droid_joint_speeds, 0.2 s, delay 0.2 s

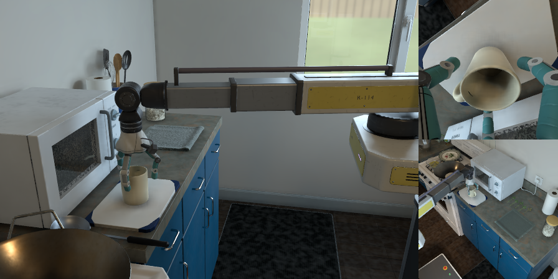R joints -13 153 153 1 -89 -17, 778 196 85, 0 0 -100, 86 51 1, 97, tips 0 -56 146, 49 28 147, -49 28 147. Torso joints 801. Camera 357 1161 598, 19 -92 -36, -98 -20 0

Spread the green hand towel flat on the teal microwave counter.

[0.01, -0.001, -0.001, 0.00, 0.00, -0.01, 0.32, 0.000, 0.000, 0.000, 0.000, 0.000, 0.000, 0.000, 0.000, 0.000, 0.100]
